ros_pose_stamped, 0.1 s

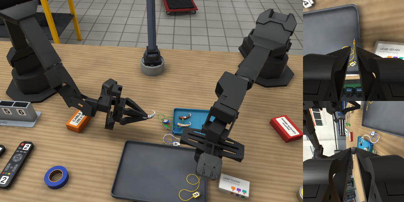R 354 -58 105, 18 95 -25, 5 -26 -96, 8. L 498 93 51, 3 -8 -100, 41 91 -6, 10. Camera 826 -71 633, -71 6 -71, 9 100 -1
right_pose: {position: {x: 0.3541, y: -0.0581, z: 0.1048}, orientation: {x: -0.788, y: 0.033, z: -0.088, w: 0.608}}
right_gripper: {position: 0.0085}
left_pose: {position: {x: 0.4983, y: 0.0935, z: 0.0507}, orientation: {x: 0.210, y: 0.977, z: -0.037, w: 0.025}}
left_gripper: {position: 0.0100}

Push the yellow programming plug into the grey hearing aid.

right_pose: {position: {x: 0.3541, y: -0.0581, z: 0.1048}, orientation: {x: -0.788, y: 0.033, z: -0.087, w: 0.608}}
right_gripper: {position: 0.0000}
left_pose: {position: {x: 0.4988, y: 0.0943, z: 0.0422}, orientation: {x: 0.213, y: 0.976, z: -0.034, w: 0.022}}
left_gripper: {position: 0.0101}
